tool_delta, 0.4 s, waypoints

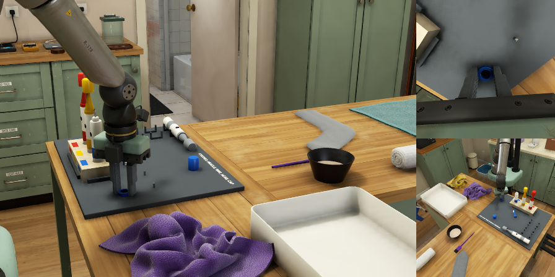R -183 498 1059, 0 100 0, 94 0 -33, 25. Base. Camera 524, 0 34 94, 100 0 0

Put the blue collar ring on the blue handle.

R500498466501501500475 B500500500
